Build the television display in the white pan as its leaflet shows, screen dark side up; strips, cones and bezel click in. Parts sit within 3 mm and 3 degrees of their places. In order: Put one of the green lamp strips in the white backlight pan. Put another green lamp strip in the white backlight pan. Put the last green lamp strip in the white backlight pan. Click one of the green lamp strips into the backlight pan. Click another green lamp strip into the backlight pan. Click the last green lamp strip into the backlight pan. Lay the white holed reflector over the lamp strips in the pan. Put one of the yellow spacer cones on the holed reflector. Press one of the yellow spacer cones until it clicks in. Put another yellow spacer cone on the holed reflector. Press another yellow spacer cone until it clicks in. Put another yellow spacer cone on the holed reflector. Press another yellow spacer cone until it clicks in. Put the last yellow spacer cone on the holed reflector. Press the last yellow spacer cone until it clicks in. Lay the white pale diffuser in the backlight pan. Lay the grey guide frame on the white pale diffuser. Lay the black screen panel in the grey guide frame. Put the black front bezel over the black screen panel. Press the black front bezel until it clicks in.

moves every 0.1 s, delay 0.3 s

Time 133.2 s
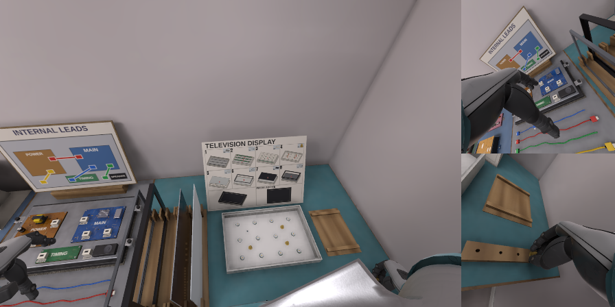C545 R620681286500600500544500590005t515538624i524560625m506555626e623565277 L388626283500600500534500406096t515512623i521394624m504394625e395594190 E480545

Rt500506497
Rt500506498i500497499
Rt500504499
Rt500503500m500499500
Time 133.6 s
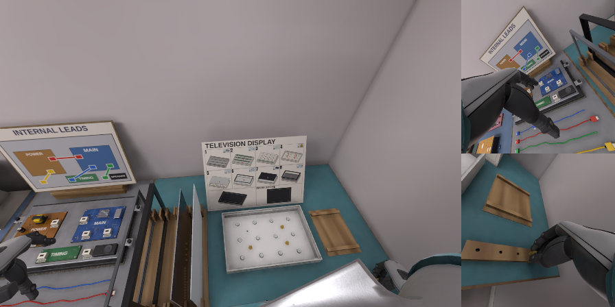C545 R620681286500600500544500590002t516540624i524560625m506552625e623565277 L388626283500600500534500406096t515512623i521394624m504394625e395594190 E480545

Rt500503499
hold
R499494500t500505498
R499486501i499497499
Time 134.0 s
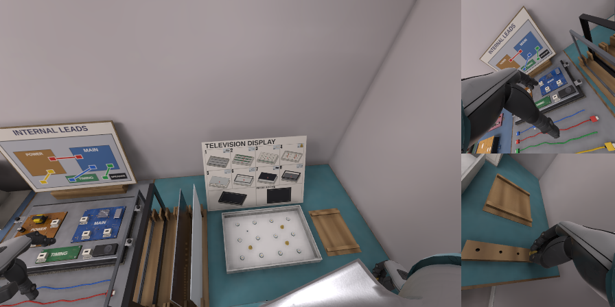C545 R620681286500600500544500590000t516540624i524560625m506552625e623565277 L388626283500600500534500406096t515512623i521394624m504394625e395594190 E480545

R498476501t500504499
R495471502t501502500i499497500
R478476509500497500500
R460485517500493500500t501504499
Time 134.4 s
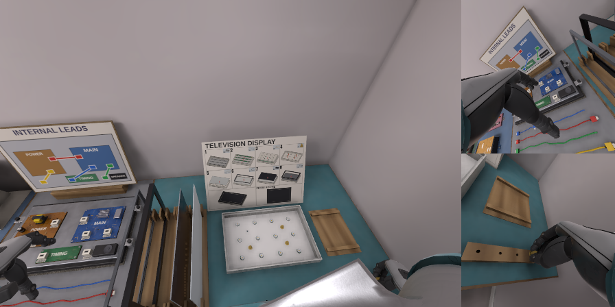C545 R620678286500600500544500590000t515541624i524560625m506551625e623562277 L388626283500600500534500406096t515512623i521394624m504394625e395594190 E480545

R448493521500491500500
R442497524500491501500
R440499524500491501500i499496499
R441500524500491500500
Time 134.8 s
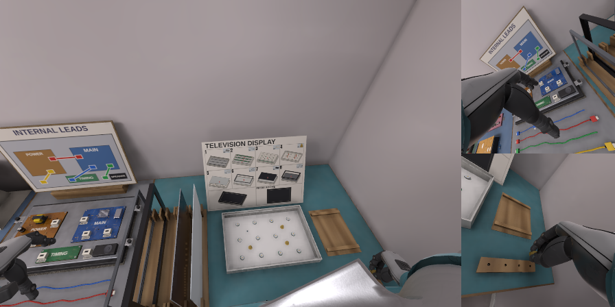C545 R613668289500600500541500591000t515540624i524559626m506551625e625554278 L388626283500600500534500406096t515512623i521394624m504394625e395594190 E480545

R441501524500490500500
R440500524500490500500
R440500524501491500500
R440500525501491500500
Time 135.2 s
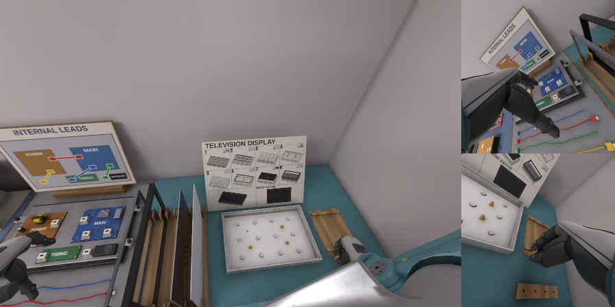C545 R585667300500600500527500596000t515541624i524559626m506551625e622562281 L388626283500600500534500406096t515512623i521394624m504394625e395594190 E480545

R441500525500490500500
R441499524500490501500e469523520
R441499524500491501500e465522521
R441500524500491500500e462520520
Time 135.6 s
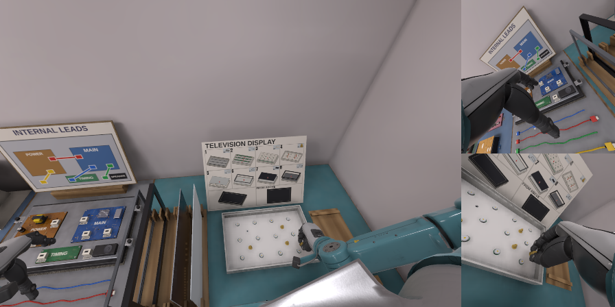C545 R559667311501600500513500599000t515541624i524559626m506551625e613574287 L388626283500600500534500406096t515512623i521394624m504394625e395594190 E480545

R446501522500492500500e463517518
R453504519500493500500t501505498i500495498e466514514
R467513513500495501500t501506498e472513508
R480520508500497501500i499495498m500499500
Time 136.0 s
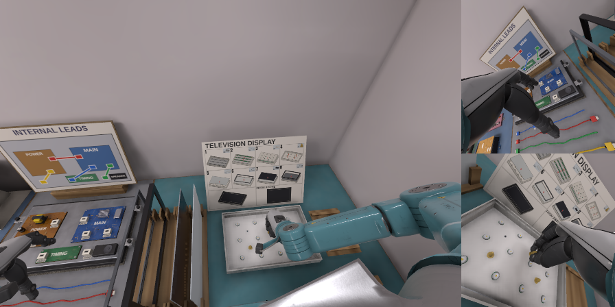C545 R533667322500600500499500600000t515541624i524559626m506551625e598584296 L388626283500600500534500406096t515512623i521394624m504394625e395594190 E480545

R492523503501498500500m500497499
R498520500
R501512499m500498499
R500503500500500501500t501504499i499496499m500501500
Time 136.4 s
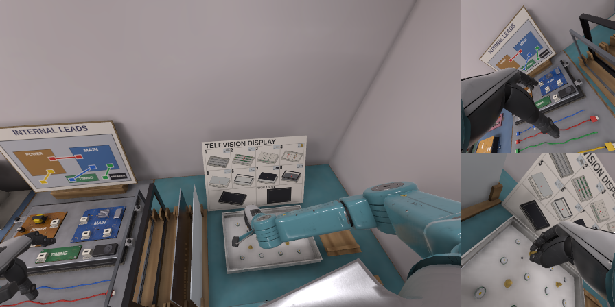C545 R519671327500600500491500600000t515541624i524559625m506551625e585590300 L388626283500600500534500406096t515512623i521394624m504394625e395594190 E480545

Rm500501500
R501500500
hold
hold
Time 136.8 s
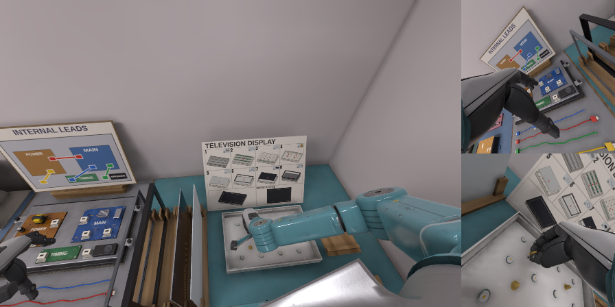C545 R517678328500600500490500599000t515541624i524559625m507550624e583592299 L388625283500600500534500406096t515512623i521394624m504394625e395594190 E480545

hold
R501504500
R502507500
R501507500
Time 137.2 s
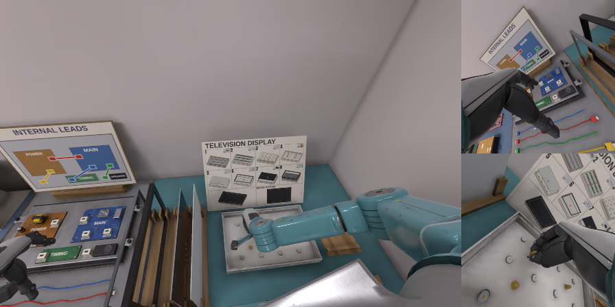C545 R517678328500600500490500599000t515541624i524559626m506550624e583592299 L388626283500600500534500406096t515512623i521394624m504394625e395594190 E480545

R501506500
R500505500
R500504500
hold
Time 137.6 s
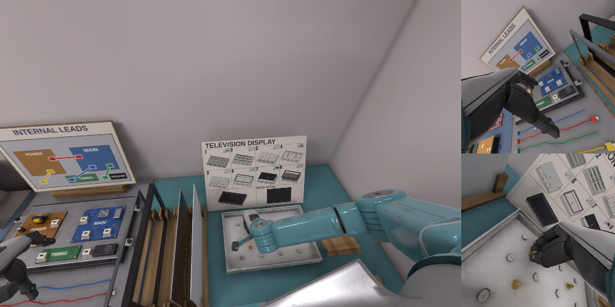C545 R518680328500600500490500599000t515541624i524559626m506550624e583593298 L388626283500600500534500406096t515512623i521394624m504394625e395594190 E480545

R500501500
hold
hold
Rt501505499
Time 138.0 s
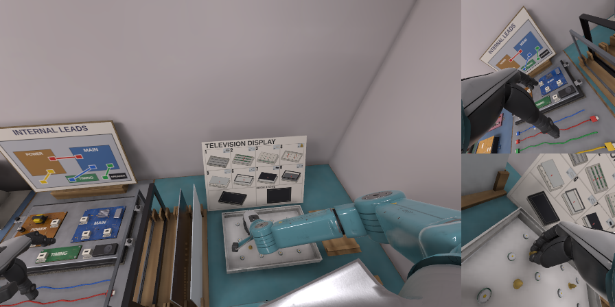C545 R518681328500600500490500599000t515541624i524559626m506550624e582594298 L388626283500600500534500406096t515512623i521394624m504394625e395594190 E480545

Rt502506498m500499500
hold
Rt502507498i499495499
Rt501505499i500496499
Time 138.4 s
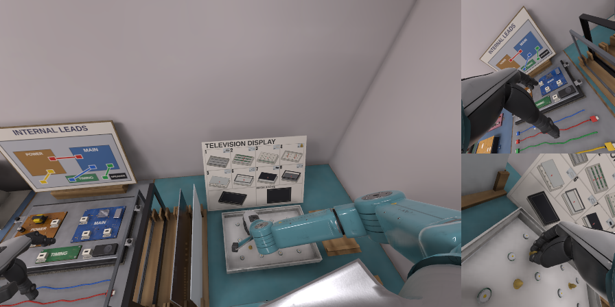C545 R518682328500600500490500599000t515540624i524559626m506550624e582594298 L388626283500600500534500406096t515512623i521394624m504394625e395594190 E480545

Rt500502500i500499500
Rt500499500i500501500m500501500
Rt500499500i499502500m500502500
Rt500498500i500502500m500503500
